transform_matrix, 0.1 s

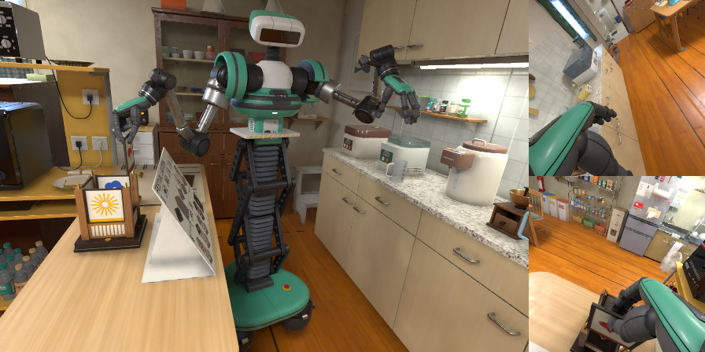R 245 -617 1168, 32 -10 -94, -23 -97 2, 0, tips 15 40 125, 23 55 125, 6 54 126, -10 43 56, -22 42 51. L 536 167 1267, 0 0 -100, -100 0 0, 96, tips 15 12 123, 21 -106 124, 4 -106 125, -13 -107 122, -28 -104 102. Base. Camera 1201 -677 1367, -83 46 -32, 47 88 6
right matrix: 0.919 -0.227 0.324 0.245 -0.207 -0.974 -0.095 -0.617 0.337 0.021 -0.941 1.168; gripper: 0.000; thumb: 0.015 0.040 0.125; index: 0.023 0.055 0.125; middle: 0.006 0.054 0.126; ring: -0.010 0.043 0.056; little: -0.022 0.042 0.051
left matrix: 0.000 -1.000 -0.002 0.536 -1.000 0.000 0.000 0.167 0.000 0.002 -1.000 1.267; gripper: 0.096; thumb: 0.015 0.012 0.123; index: 0.021 -0.106 0.124; middle: 0.004 -0.106 0.125; ring: -0.013 -0.107 0.122; little: -0.028 -0.104 0.102
base: 0.000 0.000 0.000

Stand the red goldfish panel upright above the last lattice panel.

right matrix: 0.916 -0.231 0.329 0.249 -0.208 -0.973 -0.103 -0.616 0.343 0.026 -0.939 1.155; thumb: 0.016 0.054 0.119; index: 0.022 0.049 0.123; middle: 0.006 0.047 0.122; ring: -0.010 0.042 0.057; little: -0.021 0.041 0.052
left matrix: 0.000 -1.000 -0.002 0.535 -1.000 0.000 -0.001 0.167 0.001 0.002 -1.000 1.268
